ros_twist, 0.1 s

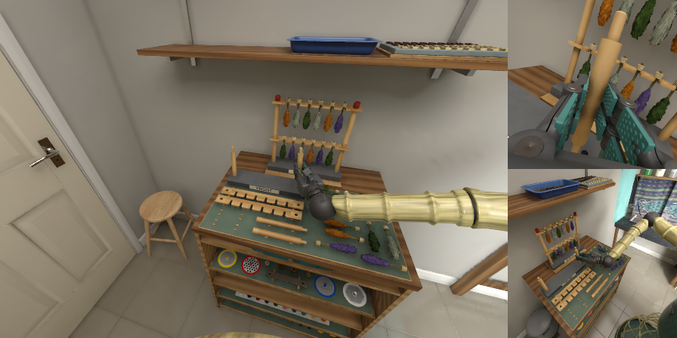R 815 -30 155, 94 32 -9, 32 -94 5, 20. Camera 136 17 646, 78 17 -60, 21 -98 0

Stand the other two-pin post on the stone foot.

twist: {linear: {x: 0.043, y: -0.056, z: -0.019}, angular: {x: 0.12, y: -0.15, z: -0.05}}
gripper: {position: 0.010}
